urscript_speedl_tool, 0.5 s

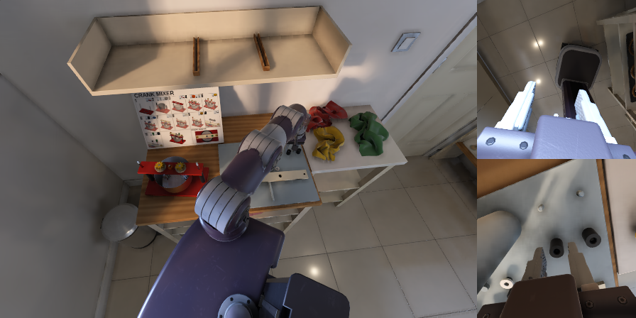R 268 844 587, 0 100 0, 100 0 -4, 34. L -394 600 -172, 0 100 0, 40 0 92, 60. Base. Head -67 58. Camera 893, 0 85 53, 100 0 0

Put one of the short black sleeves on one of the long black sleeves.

speedl(in_tool([0.001, 0.001, 0.036, 0.00, 0.00, 0.00]), a=5) # right
rq_move(163) # right
speedl(in_tool([0.000, 0.000, 0.000, 0.00, 0.00, 0.00]), a=5) # left
rq_move(92) # left
set_base([0.000, 0.000, 0.000])
set_head([0.00, 0.00])
